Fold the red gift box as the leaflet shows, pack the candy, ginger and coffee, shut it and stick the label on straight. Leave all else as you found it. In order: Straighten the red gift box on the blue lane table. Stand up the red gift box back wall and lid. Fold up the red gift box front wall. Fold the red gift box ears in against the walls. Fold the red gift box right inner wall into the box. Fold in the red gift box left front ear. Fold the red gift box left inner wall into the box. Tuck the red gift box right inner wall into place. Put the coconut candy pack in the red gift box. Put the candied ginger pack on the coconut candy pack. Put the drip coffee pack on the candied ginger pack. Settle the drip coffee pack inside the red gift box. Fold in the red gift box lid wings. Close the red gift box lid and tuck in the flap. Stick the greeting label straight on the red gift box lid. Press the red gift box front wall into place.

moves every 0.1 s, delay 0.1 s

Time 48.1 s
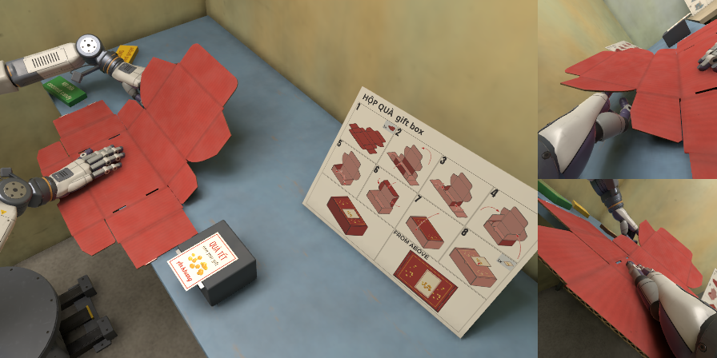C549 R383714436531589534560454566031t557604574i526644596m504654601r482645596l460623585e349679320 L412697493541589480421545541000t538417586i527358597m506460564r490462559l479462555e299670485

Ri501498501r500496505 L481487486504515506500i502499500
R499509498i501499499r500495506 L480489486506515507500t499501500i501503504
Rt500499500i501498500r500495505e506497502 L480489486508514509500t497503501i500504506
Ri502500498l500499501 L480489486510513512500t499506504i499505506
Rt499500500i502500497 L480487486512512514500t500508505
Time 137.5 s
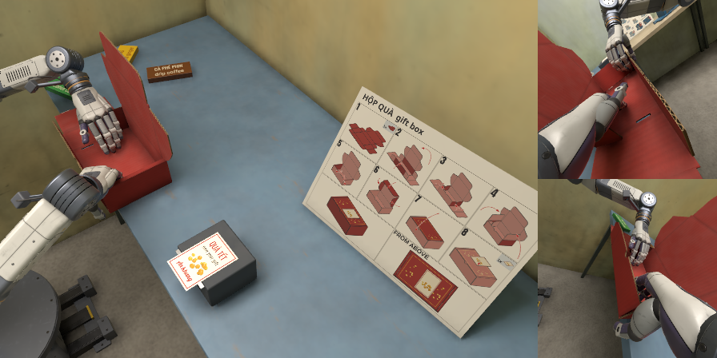C549 R401692403498599513486487598055t515512624i521582625m504581626r487583622l473585609e353677323 L383700461513597478441526576000t556396574i521395625m504392625r488393622l472402605e287679483

R504502498r501497500
R503501499
R503501499500500500500
Lm499514502
Lm499513503
R502502501l500497500 Lm500512503
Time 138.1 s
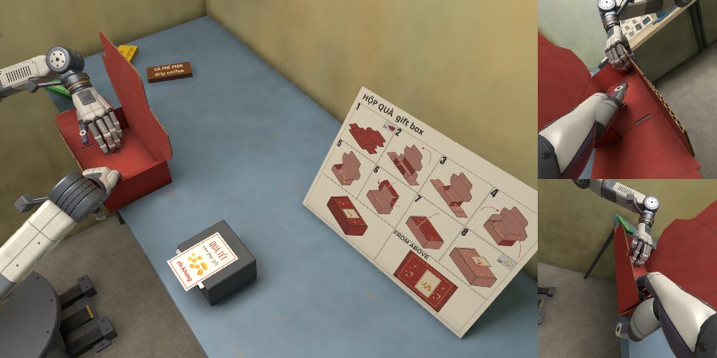C549 R401692402498599513482487597055t515512624i521582625m504581626r488581622l472585609e355676323 L383700460513597478441525577000t556396574i521395625m503393625r488393622l472402605e287678483

R503502501500499500500
R508502502500491500500l500497500 Lm501512503
R514501503500484500500r499500500 Lm501513503
R519501506500481501500 Lm501514502
R521502510499482501500 Lm501515502
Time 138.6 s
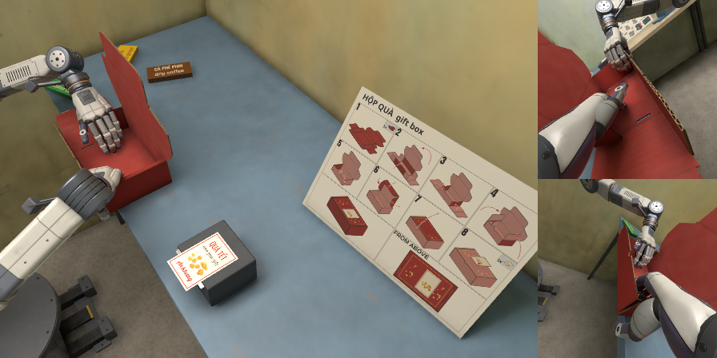C549 R403692403497599512471487595055t515512624i521582625m504581626r488581622l473583609e359674325 L383700461513597478441525577000t556396574i521395625m504392625r488393622l472402605e287678483

R523502513499485500500l499499501 Lm500516502
R524502515500487500500l499500501
R523502515500490500500l500502500
R522503516500492500500 Lm499516501
R520503515500495500500
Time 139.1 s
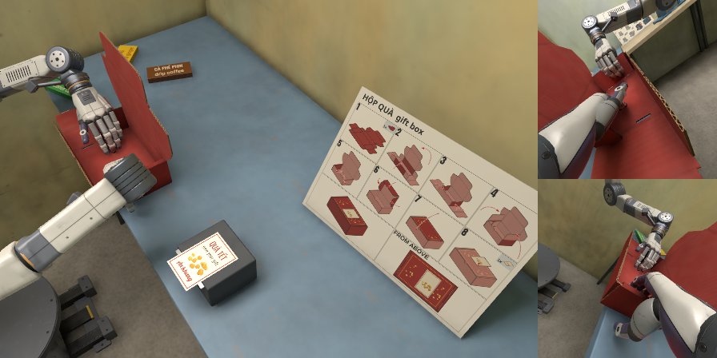C549 R413692408493599511448487584055t515512624i521582625m504582626r487582622l472582610e370665338 L383700461513597478441526576000t556396574i521395625m504393625r488393622l472402605e287678483

R517503513500497500500
R511502508m499499499 Lm499515502
Rr501500500 Lm500513502
R502502501499500500500
Lm500512503
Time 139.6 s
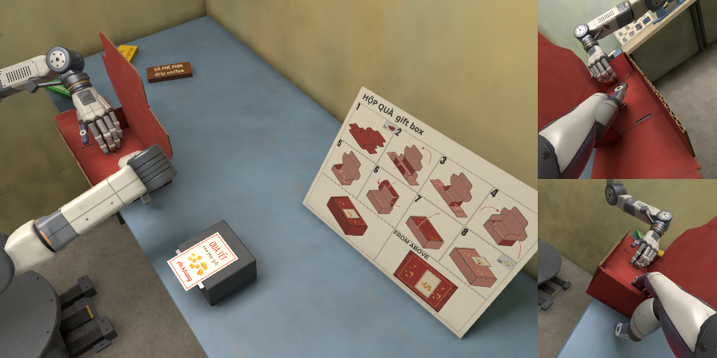C549 R419693413493599511443487581055t515512624i521582625m504582625r487581622l473584609e375660346 L383700460513597478441525577000t556396574i521395625m504393625r488393622l472402605e287678483

Rt500501500m500500501r500499500l500499500 Lm500511503
R501502502500500500500t500505500r500495500l500496500 Lm500510503
R501502503l500496500 Lm500511503
R500503504t500505500r499500500l500496500 Lm500512503
R500503504t500504500r500501500l500496500 Lm500513503
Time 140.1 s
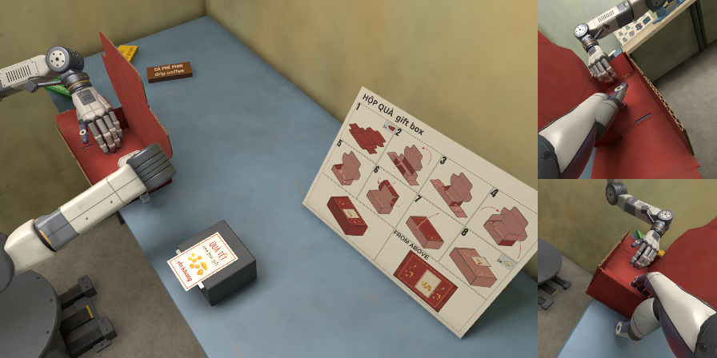C549 R419693413493599510443487581052t515516624i521582625m503582626r488579622l473580609e375660346 L383700461513597478441525577000t556396574i521395625m504392625r488393622l472402605e287678483

R500503504t500504500r500502500l500496500 Lm500514502
R500502504l500496500 Lm500516502
R500502505t500503500l500496500
R500503505t500503500l500495500
R500503504 Lm499516501
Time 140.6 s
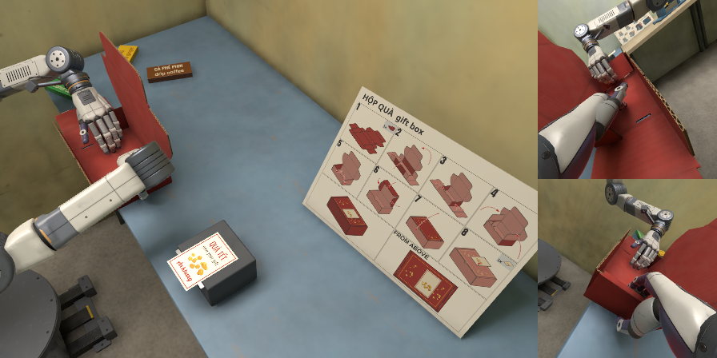C549 R418693415493599510443487581047t515520624i521582625m503582626r488581622l473575609e375661346 L383700461513597478441526577000t556396574i521395625m504392625r488393622l472402605e287678483

R501504502t500499500i500499500m501499499l500504500
R502505501t500509498i500493500m501496499r500498500
Rt501522494i499486498m500492498r500497499
R503504500t503534488i499480497m500489498r500495499l500499500 Lm499514502
R503503499t503530488m500491498r500495499 Lm500513502
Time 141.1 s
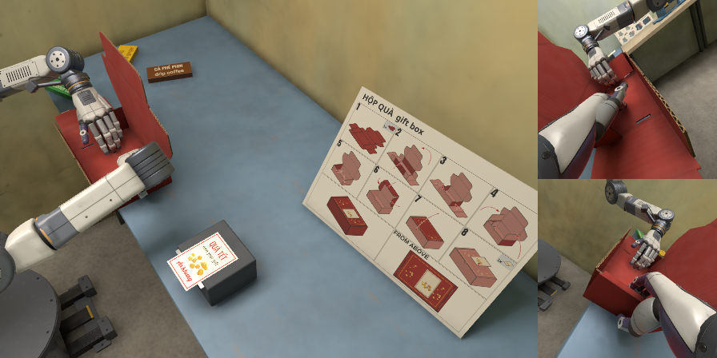C549 R418694415493599510443488581035t515528623i521577625m504578625r488579622l473577609e374661347 L383700460513597478441525577000t556396574i521395625m504393625r488393622l472402605e287678483

R502501501t504530488i500485497m500491499r500496500 Lm500512503
R502499502t503525489i500488497m500492499r500496500 Lm500509504
Ri500489497m500493499r500496500l500499500 Lm500507504
Rt502524489i500489497m500494499r500496500 Lm499506504
Ri500489497m500495500r500496500l500499500
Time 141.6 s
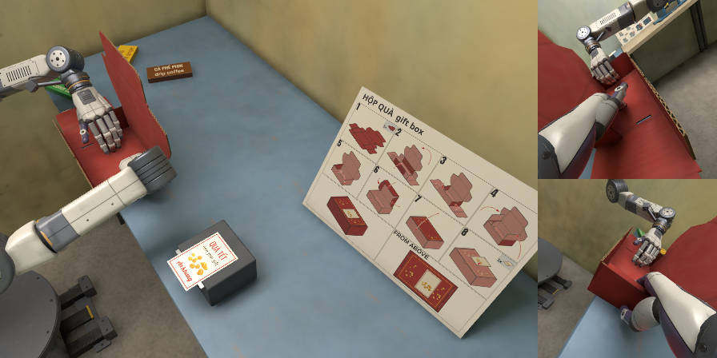C549 R419695413493599510443488581007t516542620i521562623m504564622r488573621l473575609e375661346 L383700461513597477441526576000t556396574i521395625m504394625r488393622l472402605e287678483

Rt502525488i500489496r500497500l500499500
Rt502525487i499488496m500495499r500497500 Lm498507501
Rt502526487r500497500l500499500 Lm498508500
Ri499488496m500495498r500497500 Lm497507500
R500499505r500497500l500499500 Lm497507500
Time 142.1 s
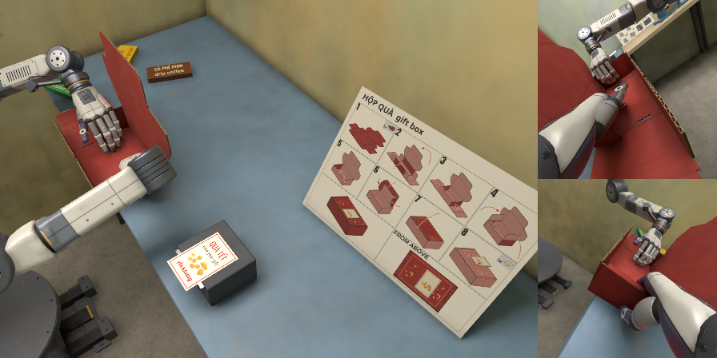C549 R419695413493599510443488581004t516542621i520561624m504562623r488567621l473574609e375661346 L383700461513596477441526576000t556396574i521395625m504393625r488393622l472402605e287679483

Ri500487495m501494498r500497500 Lm498507500
R499497506498500499500r500497499l499499500 Lm498507501
R498492507493500495500r500497499 Lm499507503
R498488508490500493500l500498500 Li500498499m500507504
R497486509488500492500l500498500 Li500497499
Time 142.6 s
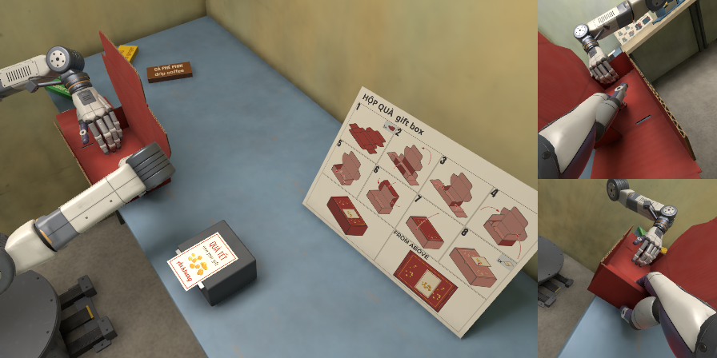C549 R419694413496600506443493582004t516542622i521560624m505561623r488563620l472573609e375661346 L383700461513597478441525577000t556396574i521395625m503394624r488393622l472402605e287678483

R497486509488500492500t503527486i500488496l500498500 Lm500507504
R497484509488499491500t503530484i500487495m500493497r500499500l500498500 Li501496498m499507504
R498487508491499493500i500488496l500498500 Li500499500
R499496507t503531483r500499500l500498500 Li500501500m497507504
R500502506r500499500l500498500
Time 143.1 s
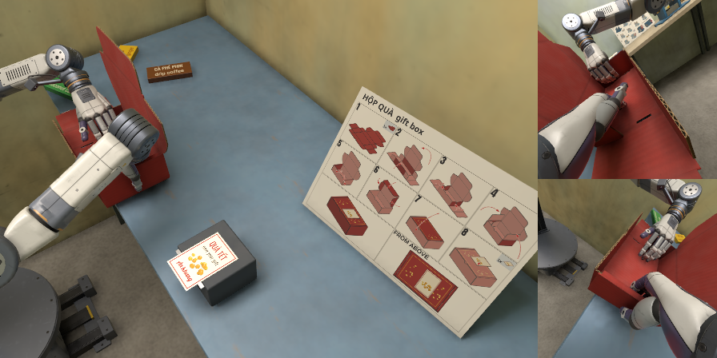C549 R419690414510598485444518581005t516540623i521559624m504560623r488562620l473570609e377658348 L383699462514596476441528576000t556396574i521394624m505391624r488393622l472402605e287679483

R500503505t503532483l500498500 Lm496508504
R500500504r500499500l500498500 Li500501501m496509504
R500499503l500498500 Li500502501m496510503
R501499503l500498500 Lm496511502
R501501502500500500500r500499500l500498500 Li500499500m497512502
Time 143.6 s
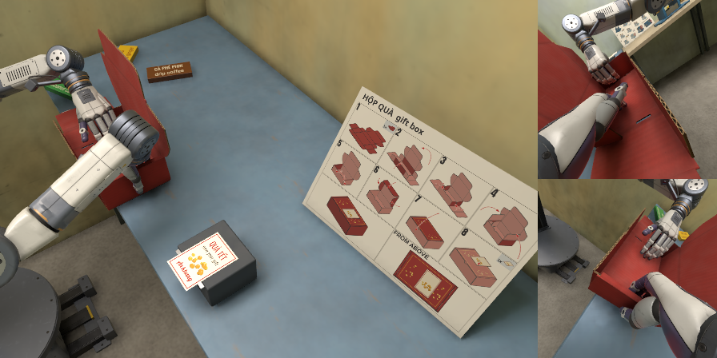C549 R419692414510598484444519581004t516541623i522559624m504560623r488561620l473567609e377658348 L383700461514596476441528576000t556396574i521395624m504392626r488393622l472402605e287679483

R502501502503500502500m500493497l500498500 Lm497513501
R502501501507500505500 Lm498513501
R502501501511500507500t503531483r500498500l500498499 Lm499513501
R502501501512500509500 Lm500513502
R502501501513500509500 Lm501512503
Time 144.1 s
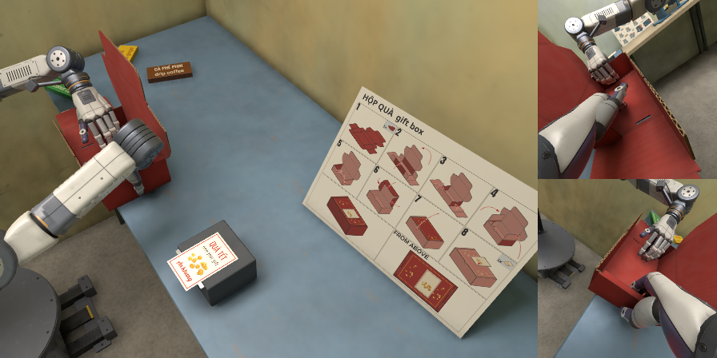C549 R419693414505600492443509582004t516541623i522560624m504560623r488561621l473564609e376659347 L383700461513596477441527577000t556396574i521394624m503394624r488393622l472402605e287678483

R502502502513500509500 Lm502510503
R501501502511500507500r500496499 Lm502508504
Lm502507504
Lm501507504
Lm500507503
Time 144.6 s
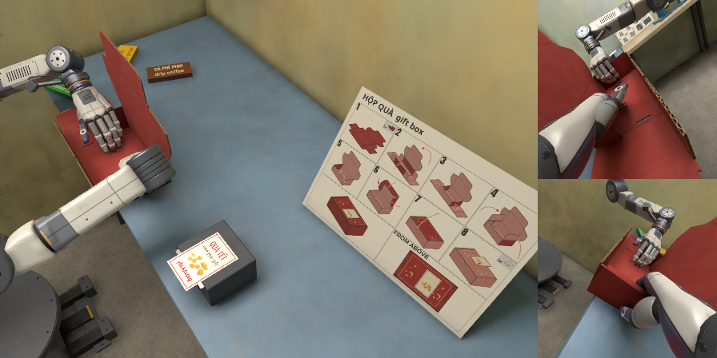C549 R419694413493599510443488582004t516542623i522560624m504561624r487561621l473564608e375661346 L383700461513597478441526576000t556396574i521394624m505393626r488393622l472402605e287678483

Lm499508502
R500499504501500501500 Lm498508501
R500499504502500500500t502523489i499491497m500494497 Lm497508500
R500498504509500498500t501508497i500497499m500498499r500499500 Lm497507500
R500497504516500495500t500499500i500501500m500501500r500501500 Lm497508500
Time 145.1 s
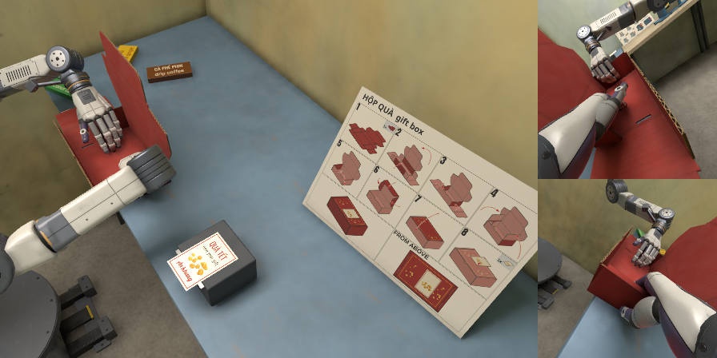C549 R419694413493599510443488581004t516541623i522560624m504561624r487561621l473564608e375661346 L383700461513596477441526576000t556396574i521394624m504393625r488393622l472402605e287679483

R500495503520499494500
R501495502521498493500t499503499i500501500m500501500l500499500 Lm498507502
R503496501521497493500l500498500 Lm499507503
R503499501521497492500i500499500m500499500 Lm500507504
R503500501520496492500t499509498r500499500 Lm501507504
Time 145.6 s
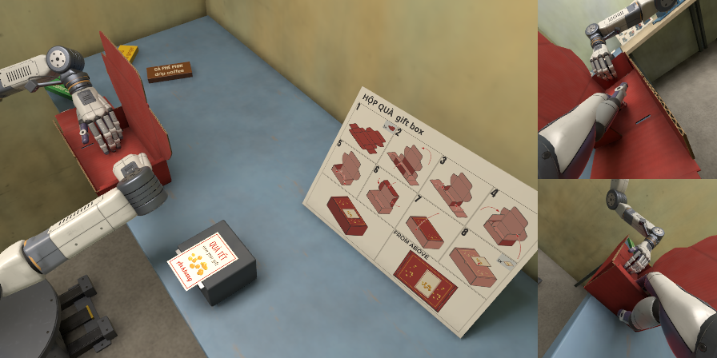C549 R419692415503592539439470574013t516535625i522561625m504562624r487562621l473563609e369668339 L383700461513597478441525577000t556396574i521394624m503393624r488393622l472402605e287678483

R503501501520495491500t499510497i500498500 Lm502507504
R504502501520495490500t498512496l501497499
R503506500518495490500t496515495r500499500 Lm502509503
R503511499512496494500t494518494i500495498 Lm502511502
R502517499507497497500t493511497i499496499m500501500r500497500l499502501 Lm501511501
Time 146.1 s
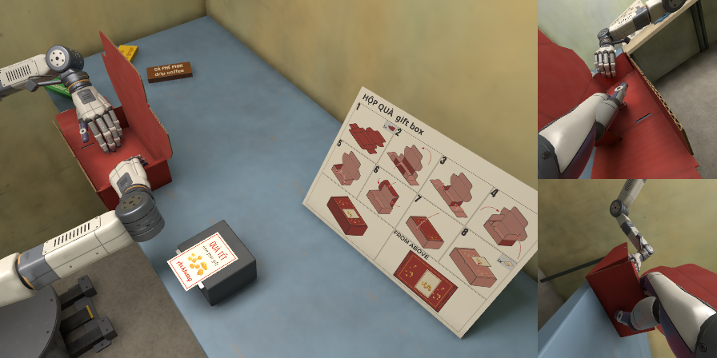C549 R420690416513574566429460558019t521530626i521565626m504562624r487562621l473562608e363672338 L383700462513597478441526576000t556396574i521394624m504391626r488393622l472402605e287678483

R502521499t494515496i500493499m500499500r501498500 Lm501510501
R502525499t495521493i500489498m500497499l500501501 Lm500509500
Rt496530489i500483496m500493498r501496498l500499500 Lm501510500
Rt497534486i500481494m500493497r500495498l500498500
Ri501481495 Lm502513501
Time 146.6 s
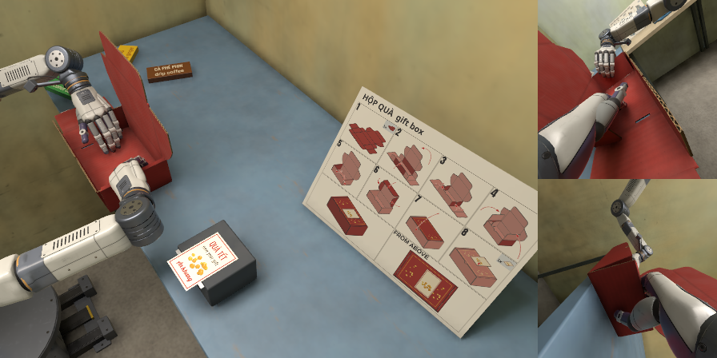C549 R420691416514572568428460557019t522531625i520567625m504563625r488562622l473564609e363673338 L382700461513597478440525576000t556396574i521394624m503392625r488393622l472402605e287678483

R502524498r500497499l500498500 Lm502514502
Rt498534485m501495498r501497499 Lm503513503
Lm503511503
Rt498518494i500492498m500498499r500498500 Lm503510503
R502523498t500499500i499500500m499500500r499500500l500501500 Lm502510503
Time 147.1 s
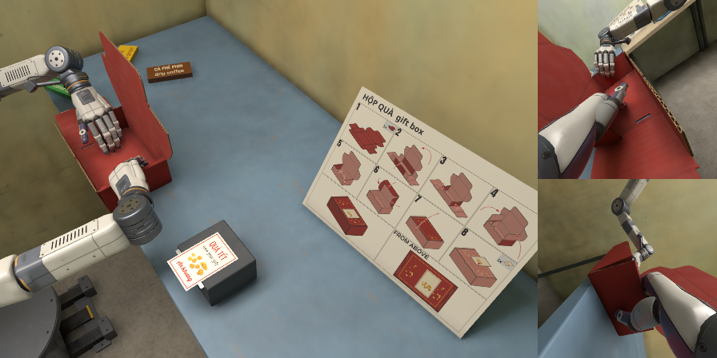C549 R420691416515573567429461559016t521532625i520563624m504561624r488560621l472563609e363673338 L382700461513597478440525576000t556396574i521394624m504392625r488393622l472402605e288678483

R502522499t500498500i500502500m499503500r499502500l500503500
Rt500496500i500504500m500504500r500505500 Lm502511503
Rt499489499i501508500m500511500r500511500l500511500 Lm501512503
Rt496489499i502509501m501512501r501511500l500511500 Lm501513503
R503513497501498501500t494489499i502508501m501512501r500509500l500510500 Lm500514502
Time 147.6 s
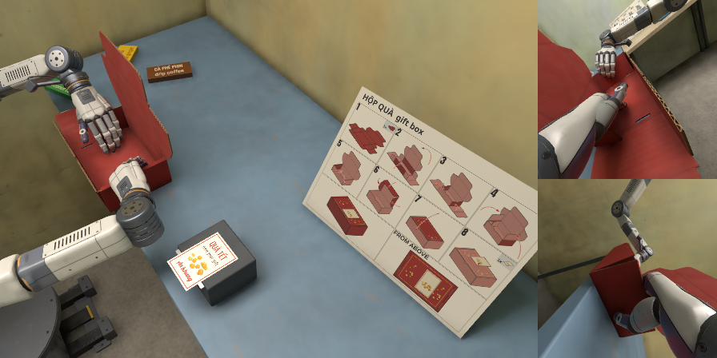C549 R420692416513571569428459556030t521525625i519573624m503567624r487566622l472567610e363673339 L382700461513597478440525576000t556396574i521394624m505392625r488393622l472402605e287678483

R502503497497499504500t496497500i503504501m500504501 Lm500515501
R502496498492501506500t498501500m500499500r500502500 Lm499515501
R501493499487503507500t499503500i503498500
R500495500483505507500i501498500m500496500 Lm498513502
R499501501479505508500i499497500 Lm498511503
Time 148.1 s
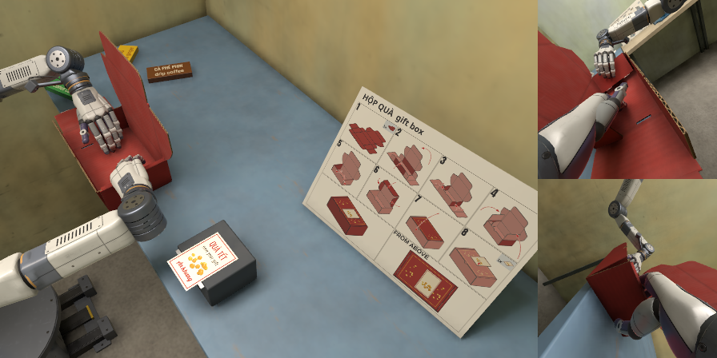C549 R420691415508579560432460562047t516518624i522582626m504577625r487575622l472577610e365671338 L383700461513597478441526576000t556396574i521394624m504395625r488393622l472402605e287679483

R499505501477505509500m500496500 Lm498510503
R499506501477504509500i499495500 Lm498509504
R499506501477503508500i500495500 Lm499508504
R499505502477502509500 Lm499508503
R500504501482501508500m501498499
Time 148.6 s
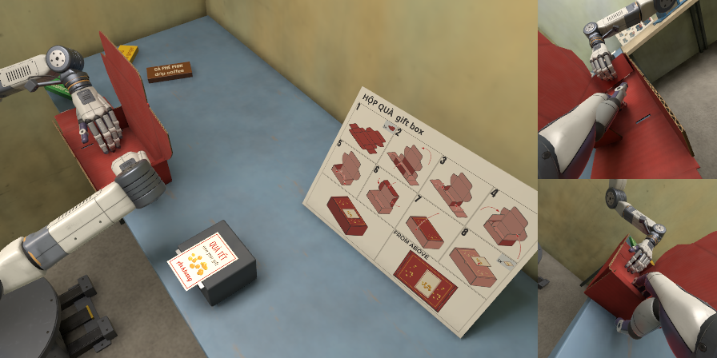C549 R418692414499596526442478578042t515519624i521577626m504574626r487575622l472577610e371665341 L383700461513596477441526576000t556396574i521394624m504393626r488393622l472402605e287678483

Lm500509501
R502503500497500501500
Lm500508500
Rm500499500 Lm499509500
hold
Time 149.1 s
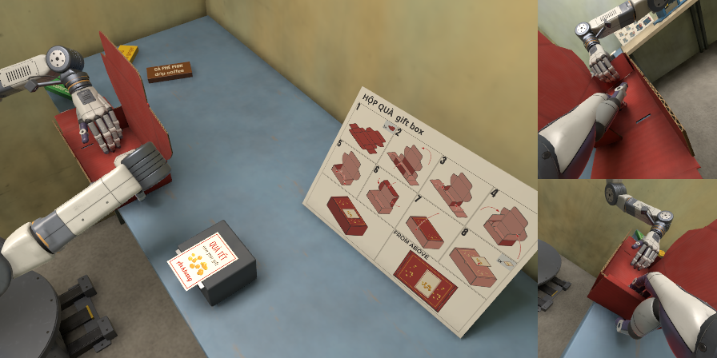C549 R417692414493599510444488582041t515519624i521575626m504574625r487575622l472577610e374662344 L383700461513597478441526576000t556396574i521394624m504393625r488393622l472402605e287678483

hold
R502503501m500499500 Lm499509503
Lm499508504
Rm499500500 Lm499507504
R502503501 Lm499507504
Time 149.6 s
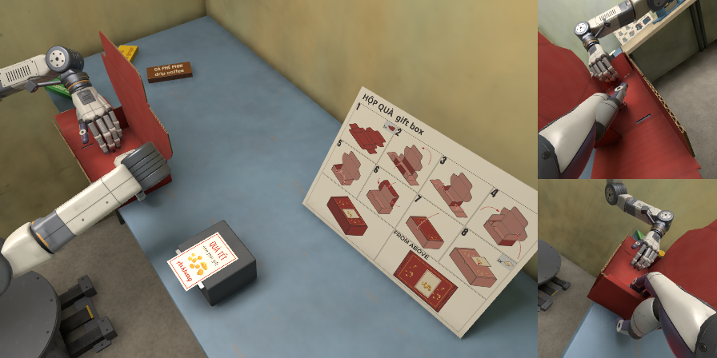C549 R417692414493599510444488582041t515519624i521575626m504574625r487575622l472577610e374662344 L383700461513597478441525577000t556396574i521394624m504393625r488393622l472402605e287678483

Lm499507504
hold
Lm499508502
Lm498509501
Rt500499501i500502500m501500500 Lm498508500
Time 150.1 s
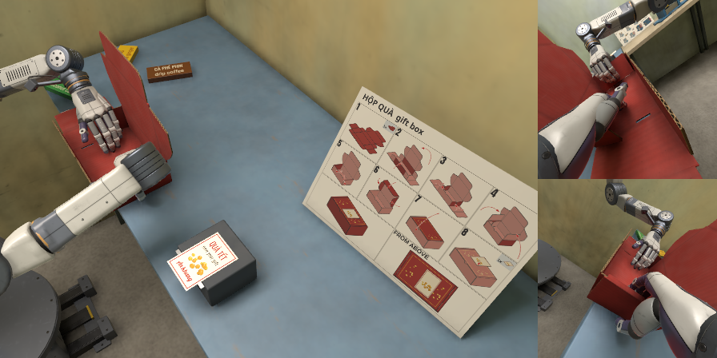C549 R417693414493599510444488582041t515519624i521575626m503574625r487575622l472577610e374662344 L382700461513596477441526576000t556396574i521394624m504393626r488393622l472402605e287678483

Rt500488502i500515499m500508500r500503500 Lm498507500
Rt499469498i500531495m500521499r500517499l499509499 Lm498507500
Rt500455488i500547485m500539492r500532496l498522494
Rt499459483i499536486m500545485r499542489l497537484 Lm499508501
Rt498473485i500526486r500535487l498533482 Lm499508503
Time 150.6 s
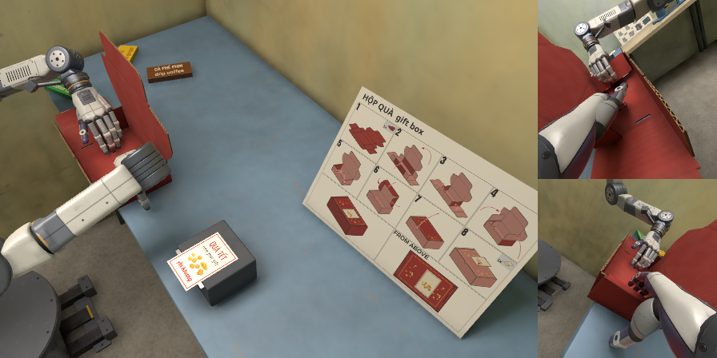C549 R417693414493599510444488582096t515483621i521613618m504603622r487598620l471591607e374662344 L383700461513597478441525577000t556396574i521394624m504393624r488393622l472402605e287678483

Rt500487489r501522489l499527479 Lm500508504
Rt501495495m500508495r501511493l500513488 Lm500507504
Rt502498497r500507495l500507492 Lm500507504
Lm500507504
R503503500
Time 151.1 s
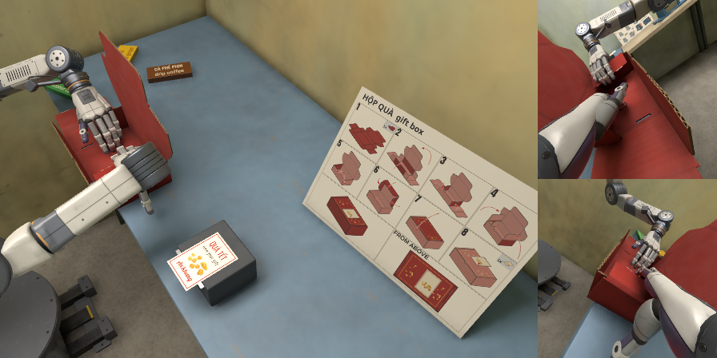C549 R417693414493599510444488582096t515464606i521630607m504630609r488629606l469625584e374662344 L383700461513597478441526576000t556396574i521394624m504393626r488393622l472402605e287678483

R505506498499501500500 Lm499509502
R508509495497503499500 Lm498510501
R510512493496504498500 Lm498508500
R510513492495504497500i499498501 Lm498507500
R508516495 Lm498507500
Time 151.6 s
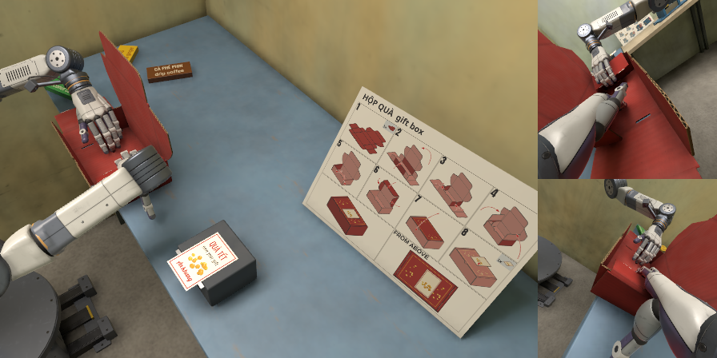C549 R419695412496600507446492584096t515464606i522632606m504631609r489632604l469625583e374662344 L383700461513597477441526576000t556396574i521394624m504393625r488393622l472402605e287679483

R506519498i499497501r499498501 Lm499508500
R504522499r498498501 Lm499509501
R504528498i499498501r498498501 Lm500510502
R503529497 Lm502510503
Ri499499501r498498502 Lm503509504
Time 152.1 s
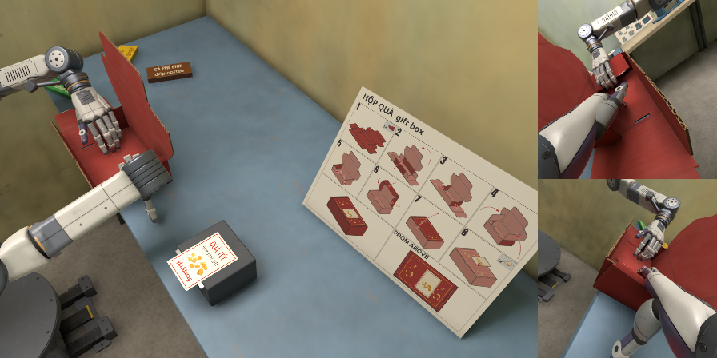C549 R420698412499600508447493584096t515464606i521629607m504631609r488631604l469625583e374662343 L382700461512597479441525577000t556396574i521394624m502392624r488393622l472402605e288678483

R503525496i499499501l500499501 Lm505509504
R504522496 Lm506509504
R504521496r500498501 Lm506512503
Lm505514502
Lm504514501
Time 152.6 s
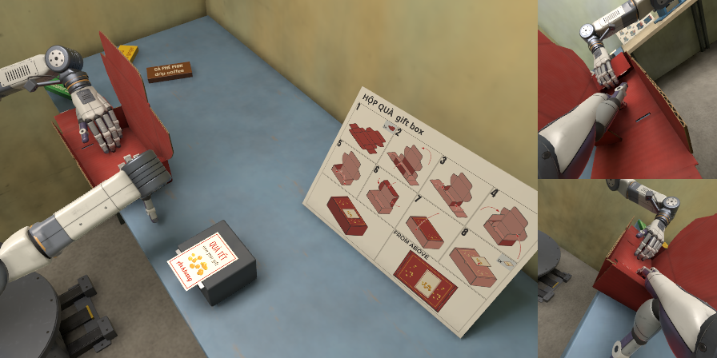C549 R420698411499600507447493585096t515464606i521629607m504631609r487631605l469625584e374662343 L382700462513597478440526576000t556396574i521394624m505391626r488393622l472402605e287678483

Ri500501500 Lm502513501
Lm501513501
Lm499513501
Rr500498501 Lm499514501
Ri500499500 Lm498515501
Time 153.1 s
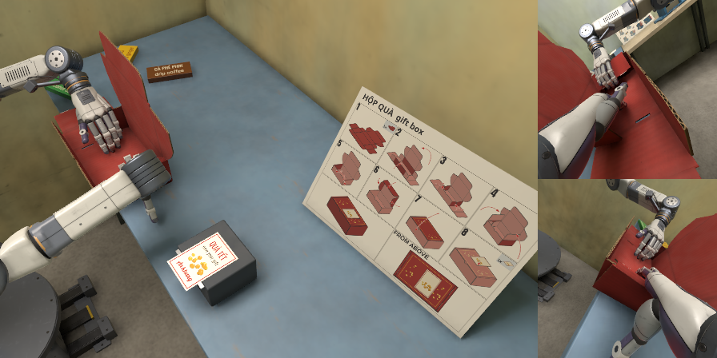C549 R420698411499600507447494585096t515464606i521630607m504631609r487631604l469625584e374662343 L382700461513597478440525576000t556396574i521394624m505393625r488393622l472402605e287678483

Rr501498501
Lm499514502
Lm500512503
R503517496t500505505i500493507m500492507r500499501 Lm500511503
R504501496t500512510i500488510m500487510r500500501 Lm501510503
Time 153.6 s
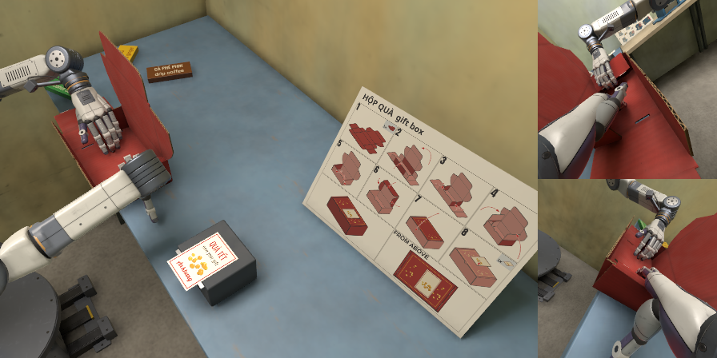C549 R420698411499600507447494585096t515464606i521629607m504630609r488631604l469625584e374662343 L382700461513597478441525577000t556396574i521394624m503393625r488393622l472402605e288678483

R504483496i500497503m500487510l500501500 Lm502511503
R505465497t500510507i501503496m500487509r500501500
R504453498t500506504m500499500
R503451498t500504502 Lm499510503
R502455499501502501500t500503502m500505496 Lm498511503
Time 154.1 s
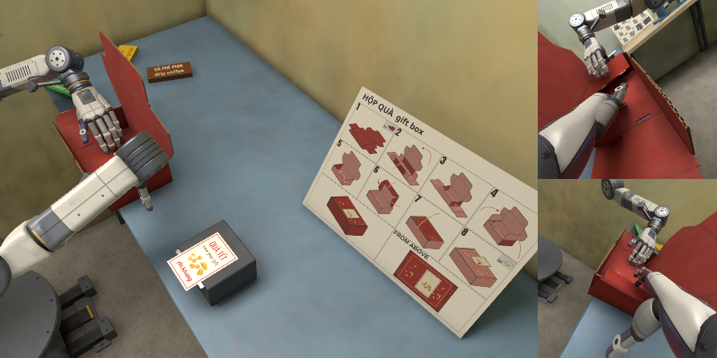C549 R421683410498600505448495585096t515478618i521628608m504617620r488631605l470624585e376659342 L383700461513597478441526576000t556396574i521394624m505393625r488393622l472402605e287679483

R499462498504509502500t500503501 Lm497511503
R496469496508518503500 Lm497512502
R493476492513527504500t500502501 Lm496512502
R492482489515532504500 Lm497513501
R491486486516534504500
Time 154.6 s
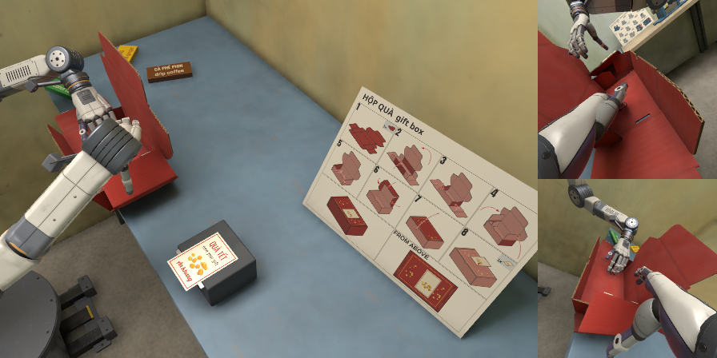C549 R418666408498598519473481594096t515481619i521629607m504621617r488631605l470624585e375660336 L383700461513596477441526576000t556396574i521394624m504393625r488393622l472402605e287679483

R490488487516535503500
R489493490515535500500t500496498i500499501m500498501r500498501l500499501e454534478
R488498495512535498500t500503501i499494504m500494502r500497502l500499502e450534488 Lm499512502
R487502499510536496500t500495498i500489510m500487508r500487510l502489511e448534498 Lm500512503
R485504501508537495500t500502501i500490509m500488507r500488510l502489511e445534509 Lm500511503
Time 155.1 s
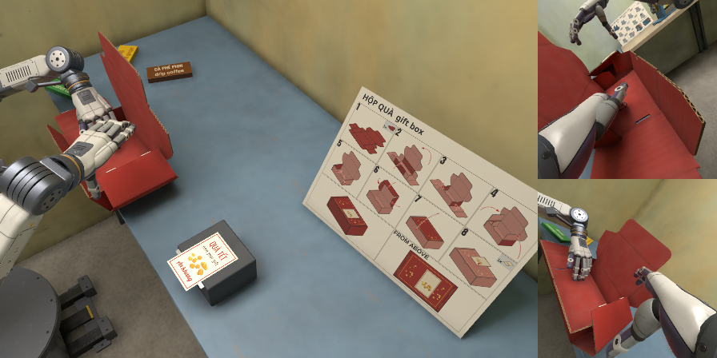C549 R413660403515591539529458586096t515481619i521626610m504617618r488629606l470622587e354676323 L383700461513597477441526577000t556396574i521394624m503394625r488393622l472402605e287678483

R483506501508537494500i500490508m500489506r500488509e439534522 Lm500510503
R482506501508537494500i500486508m500489502r500487508l501489508e434531532 Lm500510503
R481507499507537494500t500502501i500486508m500496501r500487507l500490507e434524533
R480507498507534495500t500504502i500488506m500495500r500488505l500492505e432517535 Lm500510503
R481511497505523495500t500506503i500490503r500490502l500496503e442508516 Lm499510503
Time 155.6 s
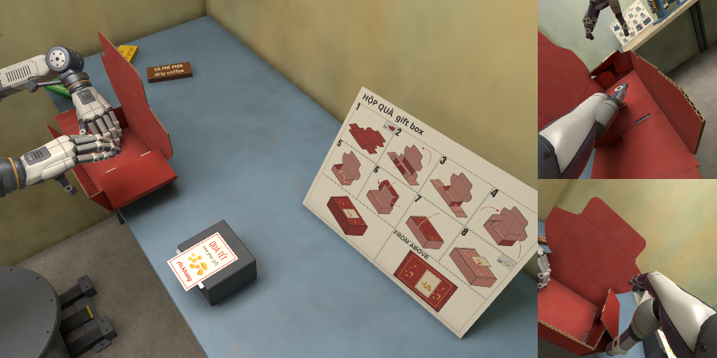C549 R404662402547582531568443547096t515483620i521607623m504602625r488608621l472603603e324691333 L383700461513596477441526576000t556396574i521394624m504393625r488393622l472402605e287679483

R483515498503511496500t500510504i500497501r500495500e457502494
R491514499500503497500t500506502i500497501r500496500e478499485 Lm498511502
Rt500515503i500490502m500495501r500499500e492499492 Lm498512501
R502504502t500501500i500497500m501500500 Lm498513501
Rt500508502i500498500m500498500 Lm498513501
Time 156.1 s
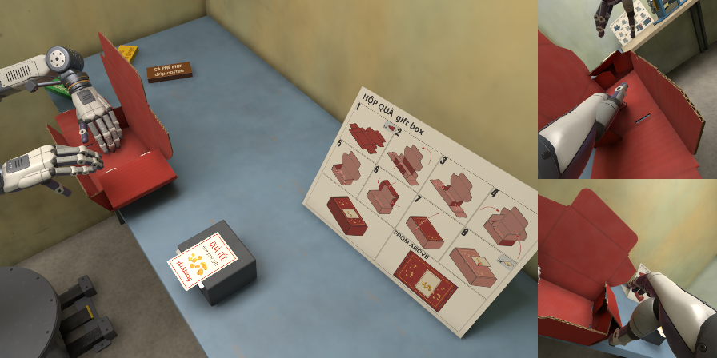C549 R398665400556578527571438534086t515496625i521595627m504597626r488600622l473598605e306693334 L383700461513596477441526576000t556396574i521394624m504393625r488393622l472402605e287678483

Rt500497499i500505498m500502499
Ri500503499
R504507502500501500500m500502500e498500495 Lm499512503
R505515502501502498500e494499487 Lm499511503
R505522503502502496500e490497482 Lm499510503
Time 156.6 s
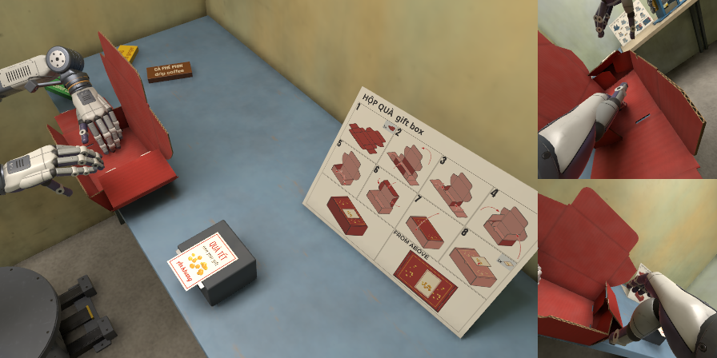C549 R398667401557578527571437533090t515495624i521599625m504599625r488600622l473599605e306693334 L383700461513597477441526577000t556396574i521394624m504394625r488393622l472402605e287678483

R504525503502502495500e488497482 Lm499510504
R504525503502502496500e488497486 Lm499509504
R505525503502502496500e488497490
R507519505501503497500e496498495 Lm499510502
R512510507500504500500e511501501
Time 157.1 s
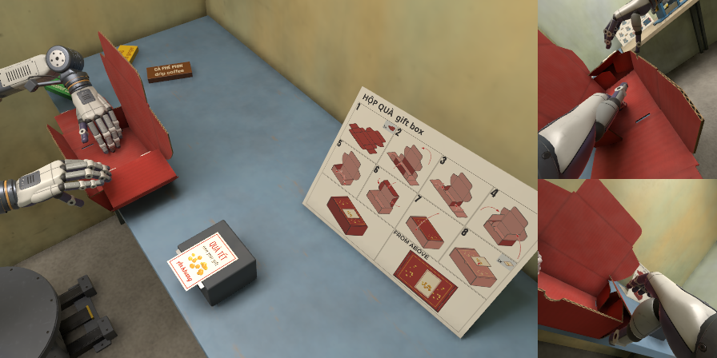C549 R400677402564572527567431528090t515495624i521599625m504600625r488600622l473599605e301691327 L382700461513596477441526576000t556396574i521394624m504393626r488393622l472402605e287678483

R516502509500505502500e523503506 Lm498510500
R517499510499505503500e528503508
R517499511499505503500e529502508 Lm498510500
R516498510499505503500e529500507
R517501508500504508500e531499507 Lm498511502
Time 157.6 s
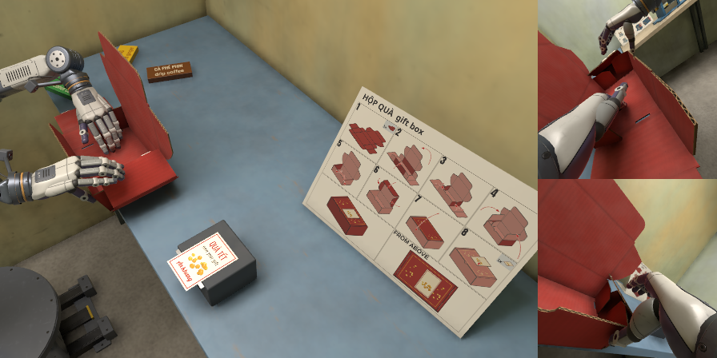C549 R406678405564574521571433523091t515493624i521599625m504600625r488600622l473599605e310692329 L383701461513597478441526577000t556396574i521394624m504393624r488393622l472402605e287678483

R516504504501502516500e534497509 Lm499510503
R513507503500497522500t501502501 Lm499508504
R510508505498491522500t501503501 Lm499507504
R508508507496486519500 Lm499507504
R506507508495483516500
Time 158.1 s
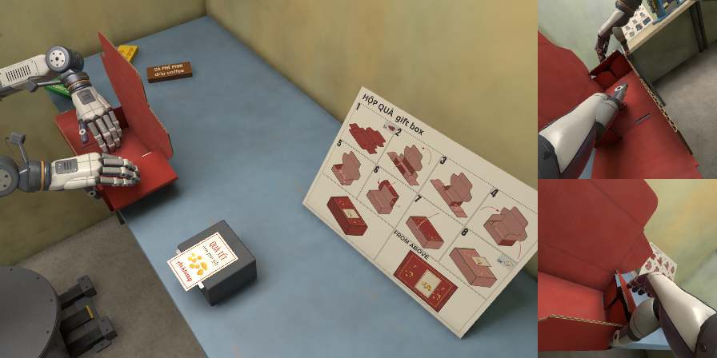C549 R411680408539589522585456528092t514493624i521599625m504600625r488600622l473599605e328690332 L383700461513597478441526577000t556396574i521394624m504393625r488393622l472402605e287678483

R505506509494482513500t501503501 Lm499508503
R504506509494481512500t501503501 Lm499510502
R503506509494483510500t502504501 Lm499511501
R501508508495487508500
R500510508496491506500m502498501 Lm500510500
